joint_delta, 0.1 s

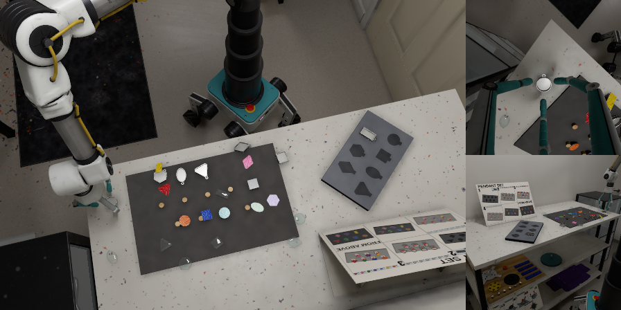R joints 18 108 -87 95 120 -25 -95, 87 -752 42, 0 0 -100, 44 90 0, 53, tips 0 -33 199, 29 16 199, -29 17 200. Torso joints 480. Base. Camera 544 -661 1242, -21 22 -95, 74 67 -1

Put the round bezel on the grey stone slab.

R499486498491495504500499t500501500i500500500m500499500 B500500500
